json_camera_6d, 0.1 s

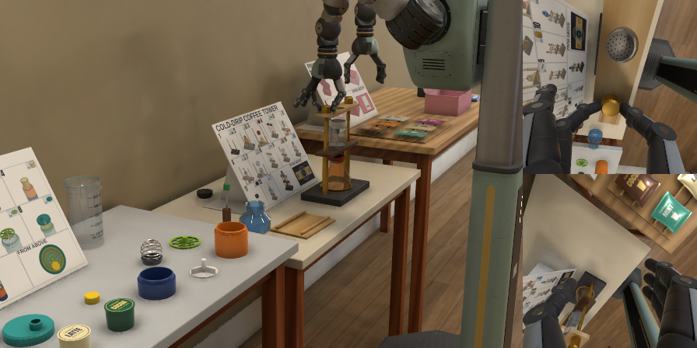R 359 -334 2507, 1 96 28, 99 -6 14, 100, tips 0 -59 145, 23 58 147, 0 58 147, -23 57 147. L 196 -206 2171, 0 96 27, 90 12 -42, 24, tips 0 22 145, 23 -82 144, 0 -19 147, -23 -88 140. Base. Camera 732, -1 -96 -29
{"right": {"position": [0.359, -0.334, 2.507], "rotation": [-0.146, -0.277, 0.950, 0.989, -0.055, 0.136], "gripper": 0.100, "thumb": [0.000, -0.059, 0.145], "index": [0.023, 0.058, 0.147], "middle": [0.000, 0.058, 0.147], "ring": [-0.023, 0.057, 0.147]}, "left": {"position": [0.196, -0.206, 2.171], "rotation": [0.434, -0.240, 0.868, 0.901, 0.120, -0.417], "gripper": 0.024, "thumb": [0.000, 0.022, 0.145], "index": [0.023, -0.082, 0.144], "middle": [0.000, -0.019, 0.147], "ring": [-0.023, -0.088, 0.140]}, "base": [0.000, 0.000, 0.000]}

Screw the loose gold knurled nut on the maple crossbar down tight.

{"right": {"position": [0.360, -0.334, 2.509], "rotation": [-0.146, -0.276, 0.950, 0.989, -0.054, 0.136], "gripper": 0.100, "thumb": [0.000, -0.059, 0.145], "index": [0.023, 0.058, 0.147], "middle": [0.000, 0.058, 0.147], "ring": [-0.023, 0.058, 0.147]}, "left": {"position": [0.197, -0.207, 2.173], "rotation": [0.391, -0.251, 0.886, 0.921, 0.111, -0.375], "gripper": 0.023, "thumb": [0.000, 0.023, 0.144], "index": [0.023, -0.081, 0.144], "middle": [0.000, -0.019, 0.146], "ring": [-0.023, -0.088, 0.141]}, "base": [0.000, 0.000, 0.000]}
